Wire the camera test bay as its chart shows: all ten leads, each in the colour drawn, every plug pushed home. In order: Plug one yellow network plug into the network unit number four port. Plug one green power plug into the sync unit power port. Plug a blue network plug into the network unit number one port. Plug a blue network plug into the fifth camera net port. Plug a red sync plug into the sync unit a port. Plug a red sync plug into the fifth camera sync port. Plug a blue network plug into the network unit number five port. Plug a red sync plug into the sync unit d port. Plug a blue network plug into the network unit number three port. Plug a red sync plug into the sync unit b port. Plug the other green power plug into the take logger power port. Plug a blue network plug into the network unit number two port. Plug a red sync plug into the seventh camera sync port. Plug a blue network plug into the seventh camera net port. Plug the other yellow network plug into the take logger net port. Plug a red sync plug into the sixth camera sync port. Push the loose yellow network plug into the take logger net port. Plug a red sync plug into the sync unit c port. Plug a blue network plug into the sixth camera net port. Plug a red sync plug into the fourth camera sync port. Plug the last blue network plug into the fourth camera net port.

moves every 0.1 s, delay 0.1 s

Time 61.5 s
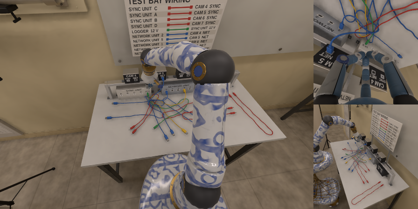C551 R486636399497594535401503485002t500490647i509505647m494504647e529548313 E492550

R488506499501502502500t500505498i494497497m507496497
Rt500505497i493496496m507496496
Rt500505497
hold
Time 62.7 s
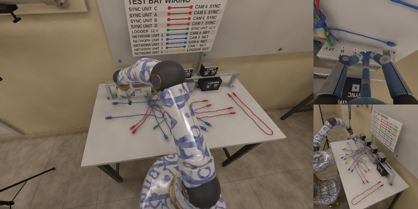C551 R447658397493589544404482520000t500492647i507504647m495504648e499563320 E492550

R465530500504510505500
R476525502503507504500m506497497
R486521505502504502500
R493517507
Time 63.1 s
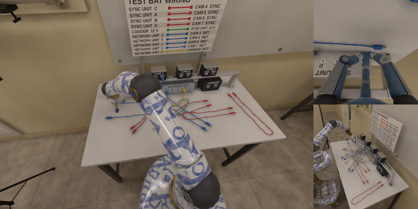C551 R435669398494587548408476532000t500492647i507504647m495503648e489571320 E492550

R497514508
R499512508501500501500
R500510506
R500506504
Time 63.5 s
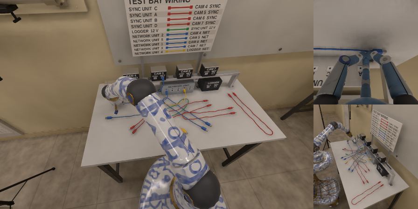C551 R433676401494587549409475533000t500492647i507504647m495504648e486577323 E492550

R499504502
R500505501
R500506497t500505497i493496496m508496496
R501504490t500511494i487492491m515491490
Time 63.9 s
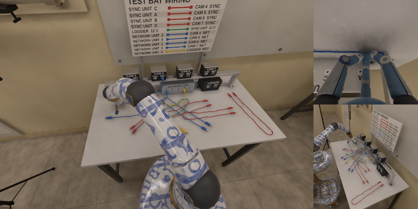C551 R433678402493587550409474533000t500492647i507503647m494504648e485579323 E492550

R501503483t500516490i481489486m522488484
R502501481t500515491m522488484
R502500480
R502500480t500515492i481489487
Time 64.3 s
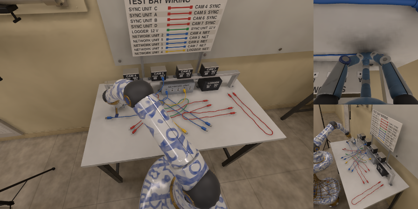C551 R433678396493586550409474532000t500494646i506503646m495504647e483574319 E492550

R501500480e499490491
R502500481m521487484
R501501481
R501501481i480488486
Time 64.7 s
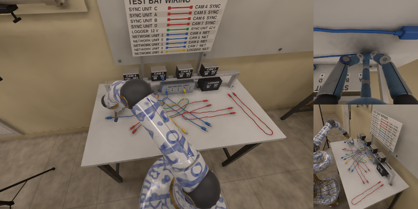C551 R434678387493586550409474532000t500494646i506504646m495504647e482570314 E492550

R501500483
R501501488
R501497491t500513492i482489487m520487485
R502489490t500503496i493495493m508494492
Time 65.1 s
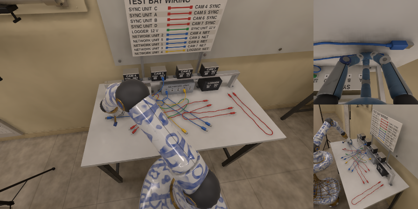C551 R434678381493586550409474532000t500494646i506504647m495504647e481567310 E492550

R502480488t500489500i507504499m492503498
R501478488t500483500i514509500m485508499
R501481490i514509502m486508501
R501486492t500491501
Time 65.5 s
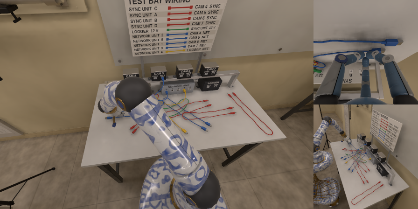C551 R435672377493586550409474532011t500485646i511506645m489506645e483562307 E492550

R501491494
R501496498
R500498500m499501500
hold
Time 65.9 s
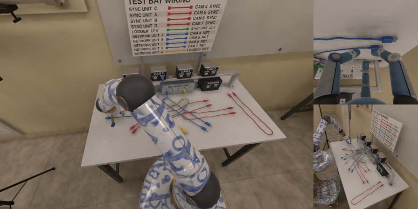C551 R435668375493586550409474532032t500476647i521512647m480511647e485559305 E492550

hold
R502489494499502500500
R503478488498505500500
R505476486496511501500
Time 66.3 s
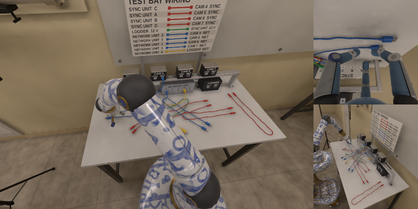C551 R435665373494587549410474535032t500476647i521512647m479512647e488556303 E492550

R506483489494517502500
R507490494493524503500
R508494496492528504500
R509497497492530505500
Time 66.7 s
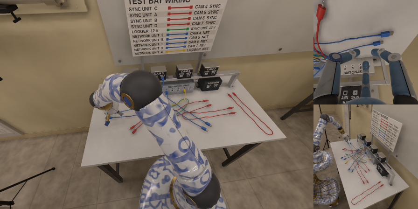C551 R438658369503590542424475559032t500476647i521512647m479512647e489555303 E492550

R510498497492531506500
R510498497493531506500
R510498497494531507500
R510498497495531507500
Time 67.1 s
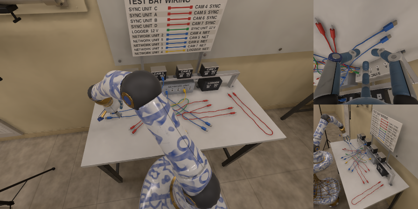C551 R442658367511595530459477588032t500476647i521512647m479512647e489556305 E492550

R511498496496532507500
R511498496497532506500
R511499496498531506500
R511499496498531505500
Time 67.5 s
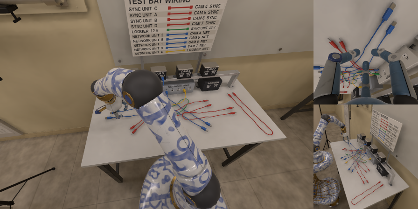C551 R447657365512597519505480598032t500476647i521512647m479512647e490555304 E492550

R511499495498532505500
R510499495499532505500
R510499494499532504500
R510499494499532503500
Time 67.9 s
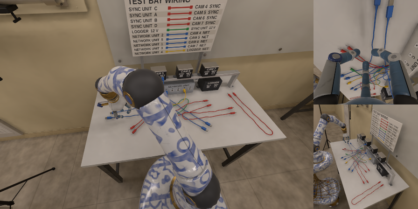C551 R450657363512598513545483588032t500476647i521512647m479512647e490554304 E492550

R510500495499532503500
R511500495498532503500
R510500494498532503500
R510500494498532503500
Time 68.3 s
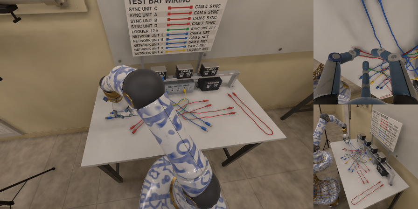C551 R455657360512599504584488554032t500476647i521512647m479512647e491553302 E492550

R510500494498531503500
R510500495497531503500
R510501495497532503500
R510501494497532504500
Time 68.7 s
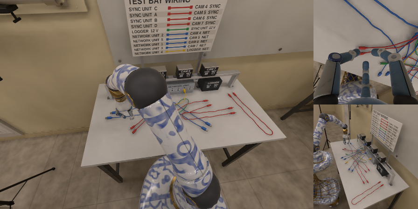C551 R459657357507600496599493511032t500476647i521512647m479512647e492552302 E492550

R510500493497532504500
R510500494497532505500
R509502494497531505500
R508506494498528505500
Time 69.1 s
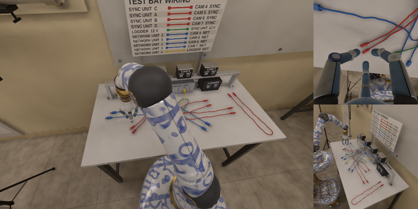C551 R463657354498600491594499465032t500476647i521512647m479512647e496549300 E492550

R507510495498524504500
R504514495499517503500
R502516496500511502500e502502505
R500514497500505501500
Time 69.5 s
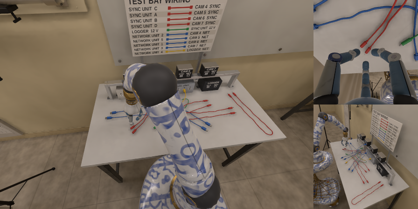C551 R464662352490599491579503438032t500476647i521512647m479512647e497549301 E492550

R500511499
hold
R500502500
hold
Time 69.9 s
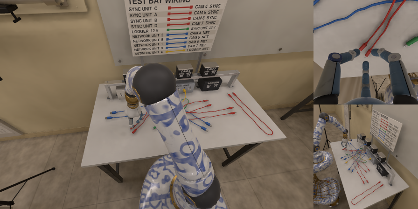C551 R464666352489599491577503436032t500476647i521512647m479512647e497550302 E492550

hold
R499510500500498500500
R498520500500496499500
R497523500500495499500
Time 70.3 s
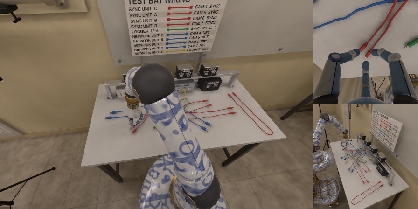C551 R464669352489599491578503437032t500476647i521512647m479512647e496551303 E492550

R498520500501496500500
R499515500
R499511499500499500500
R499507499
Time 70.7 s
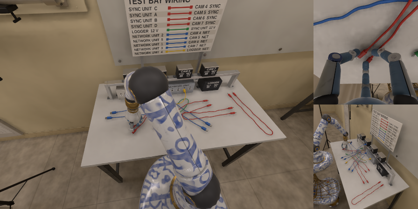C551 R463677352490599491581503441032t500476647i521512647m479512647e493555307 E492550

R500505500t500503500i497498500m503498500
R500503500t500505500i495497500m505497500
R500503500t500505500
R499504500t500505500i496498500m505497500
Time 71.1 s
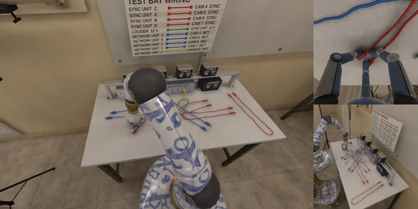C551 R463678352491599491581502441023t500480647i516509646m483510647e492556308 E492550

R500504500t500505500i497498501m505497500
R500504499t500505500i497498501m505497500
R499505499t500501500m505497500
Ri497498501m501500499
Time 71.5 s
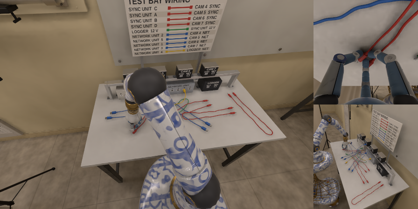C551 R463679352490599491581503441015t500484647i512507646m487508647e492556308 E492550

Rm500500499
Ri497498501
hold
Ri497498501
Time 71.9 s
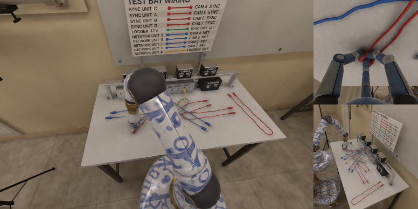C551 R463679352490599492581503441013t500483647i509506646m487508647e492556308 E492550

Ri497498501
Rt500502499i501500500m501499499
Rt500508497i495496496m508495496
Rt500514494i487491491m516491491
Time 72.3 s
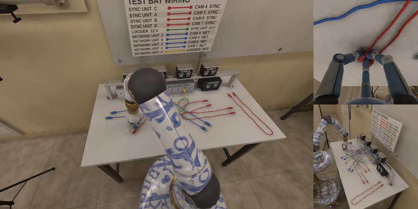C551 R463679352490599492581503441011t500484646i508506645m488507646e492556308 E492550

R500503498t500520490i479486485m523486485
R501502498t500521488i478485482m522485483
R500501499
R500500499
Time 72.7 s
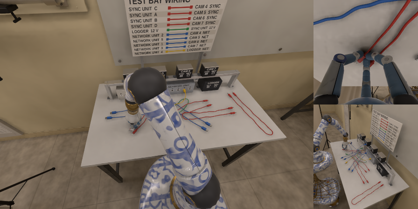C551 R463679352490599491581503441005t500485646i505505644m494506644e492556308 E492550

R500500499500500500500
hold
Rt500518490i481487486m517488487
Rt500515493i486489490m513490491
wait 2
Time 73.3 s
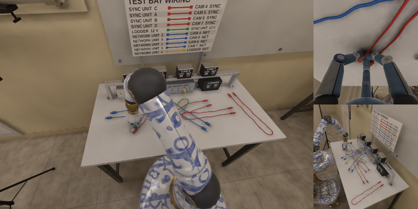C551 R463679351490599491581503442005t500485646i506505645m494506644e492556308 E492550

R500488500t500516491i484489488m514489489
R500477501500499500500
R500474502500495500500
R498479503500489500500t500517491i483488487m515488488
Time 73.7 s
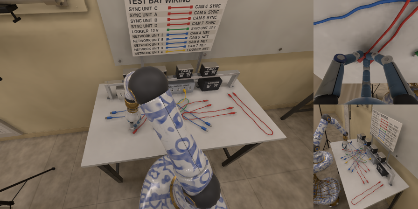C551 R463673352490599491582503442005t500485646i506506645m494506644e494553305 E492550

R497485506499482500500
R496490508499476500500
R495494510499472500500t500518490i482487486m517488487
R495497511499469500500t500520489i480486484m519487485
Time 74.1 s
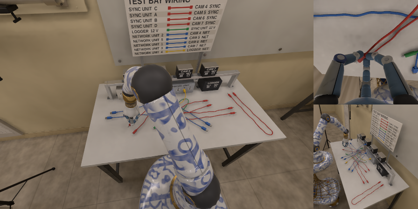C551 R462667354493599488595503467005t500485646i505506645m494506644e495554307 E492550

R495498511499468500500t500521488i479485482m520486484
R494498511499468500500
R494498511499468500500
R494499511499468500500
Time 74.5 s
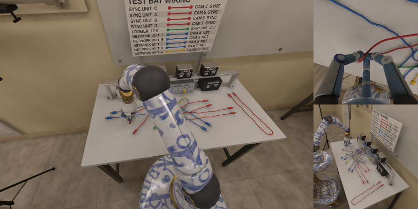C551 R460666358498599485600503507005t500485646i505505645m494506644e494557311 E492550

R493499510499468500500
R493499510499468500500
R493499510499468500500
R493499510499468500500
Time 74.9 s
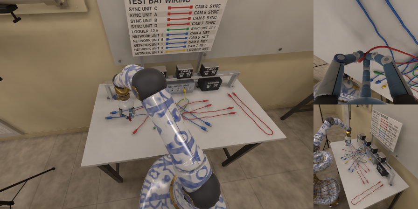C551 R457665363507599484583503556005t500485646i505505644m494506644e492563316 E492550

R492499509499468499500
R492499509500468499500
R493499509500467499500
R493499509499467499500
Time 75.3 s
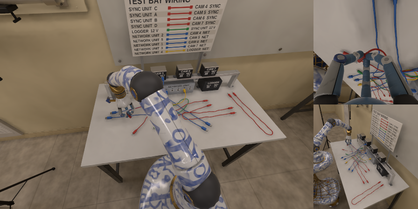C551 R454665367514598488548504587005t500485646i505506644m494506644e490567318 E492550

R492500508499468499500
R492500508500468499500
R493499508500468499500
R493499508500467499500
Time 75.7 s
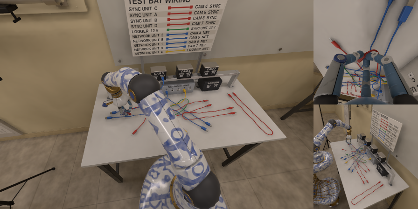C551 R452665371520598495503504600005t500485646i505506644m494506644e488570320 E492550

R493499508500467499500
R493500507501468500500
R493500507501468500500
R493500507501468499500t500519490i482487486m518488487
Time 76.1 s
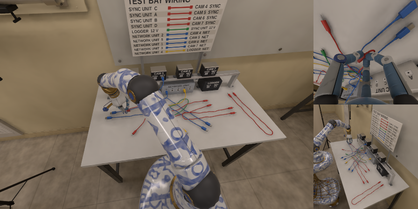C551 R449665375521598505458504591004t500485646i505505644m493506644e488570320 E492550

R493499507501468499500t500520489i481486484m519487485
R494500507501468499500t500521488i479485483m520486484
R495500507501467499500
R494500506501467499500
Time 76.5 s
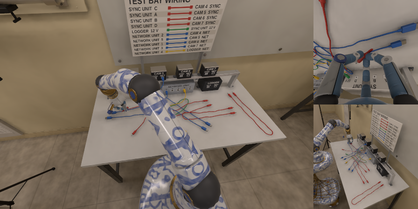C551 R446665378518597515422505562004t500485646i504505644m493506644e490569320 E492550

R495500506501468500500e512496505
R495501507501468500500
R496501507501468500500
R495501507501468500500
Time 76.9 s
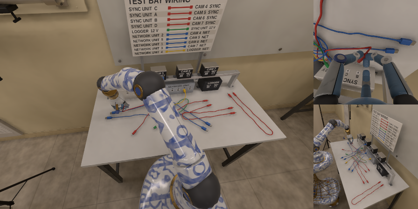C551 R444665381510597522402505519004t500485646i504505644m493506644e494568322 E492550

R496501508501470500500
R497503511501473500500
R496506515501479500500
R496509519501485501500
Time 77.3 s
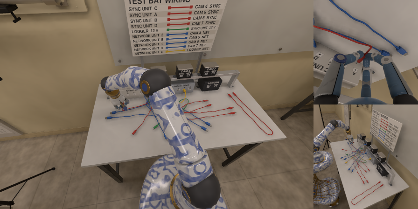C551 R442666386500597526403506478004t500485646i504505644m493506644e498569325 E492550

R496510521500491501500
R498510521t500519490i482487486m518488487
R498508516t500515493i487489490m514490491
R498505511m514490490
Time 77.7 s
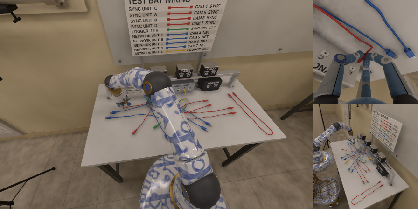C551 R441670393497597525406505467004t500485646i504505644m493506644e498575330 E492550

R499502505501500500500
Rt500516492
hold
hold
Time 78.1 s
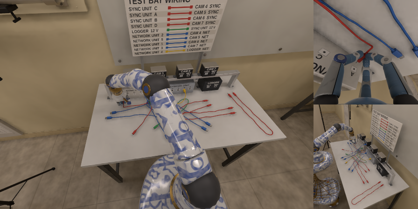C551 R440671396497597526406506467005t500485647i504505645m493506645e498578331 E492550

hold
hold
hold
R496497504497501500500
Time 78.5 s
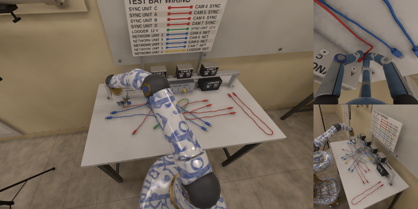C551 R440671396497597526406506467005t500485647i504505645m493506645e498578331 E492550

R493494508494502499500
R491493510493502499500
R492494509493502499500t500517491i485489488m515490489
R495496508
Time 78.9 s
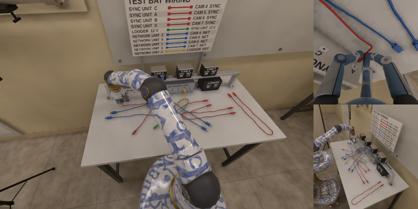C551 R437669399498598518405504469005t500485647i505505645m493506645e494587333 E492550

R497500507
R498501506500500500500t500515492i486490490m514490490
R497502505
R497502505
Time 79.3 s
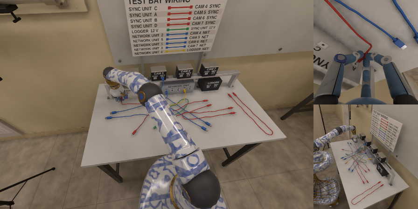C551 R436669402499599515405503470004t500485646i504505645m493506645e491592334 E492550

R498502505502500500500
R499500504507500501500
R499498502512500502500
R500497500510500502500t500516491i485489488m515489489
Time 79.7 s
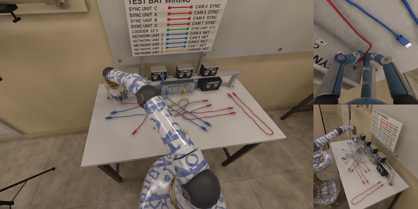C551 R435670403499598519405504470004t500485646i504505645m493506645e491592334 E492550

Rt500518490i483487486m517488487
hold
Ri482490486m518491487
Rt500496503i502502503m498503503
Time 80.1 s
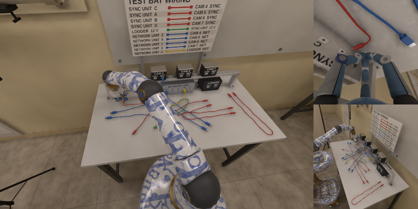C551 R435669404497596528405506470000t500492643i504502644m494502643e493586332 E492550

Rt500498503i500501503m500502503
Rt500500502i499500502
Rt500503501m504499501
Rt500504501m505498500
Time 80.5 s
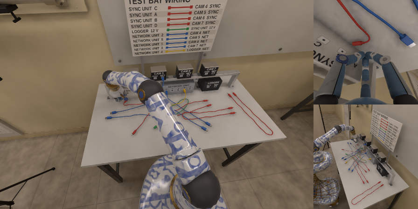C551 R435669404497596527405506470002t500490646i506503647m492504647e493586332 E492550

Rt500505500i497499499m504498499
R501500497t500503498i495497497m506497497
R502500494t500505497i492496496m508496496
R502500495
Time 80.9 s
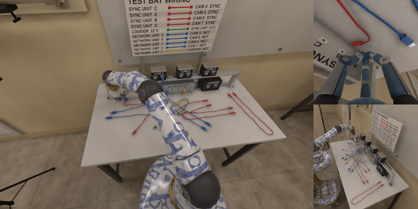C551 R435669403497596527405506470000t500492647i506503648m494504648e493584332 E492550

hold
hold
R501489495499502500500
R503480491498504501500
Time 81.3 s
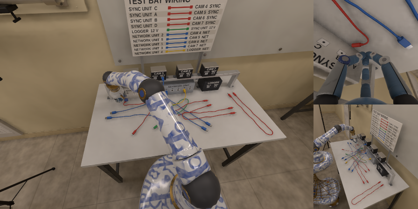C551 R436669402497596527405506470000t500492647i506503648m494503648e493584332 E492550

R505482491497508502500i493496496m507496496
R506494494495512502500i494496496
R505506498493513502500
R505513501493513503500m506496496
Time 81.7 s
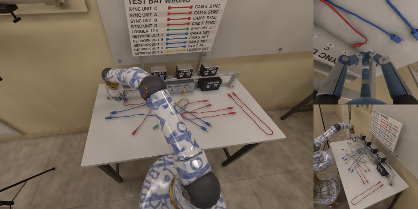C551 R438664398498597523401502483000t500492647i506503647m494503648e495581331 E492550

R504516504496510502500
R503517505498506501500
R500516504
R500515503
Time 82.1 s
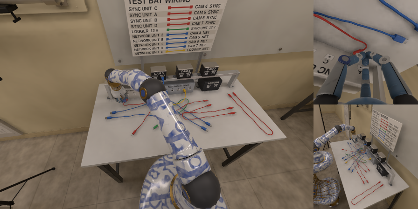C551 R439671400498598517400499495000t500492647i506503647m494503647e494586333 E492550

R500512502
R500511502
R499508502i495497497
R499505501
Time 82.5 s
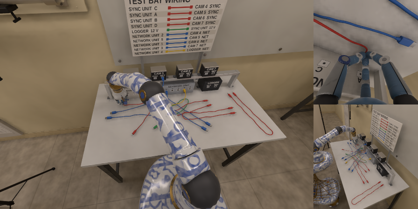C551 R439676401498598517400499495000t500492647i506503647m494503647e493590334 E492550

R500505500t500507497i491495495m509495495
R500506498t500512493i484491489m516491489
R497504492t500516491i479488485m521488485
R493502486t500516491
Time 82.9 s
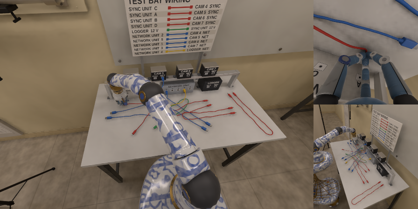C551 R439678400498598517400499495000t500493646i505503646m494503647e493590334 E492550

R491501482
R490500482i479488485m521489485
R491500483i479489486
R491500485
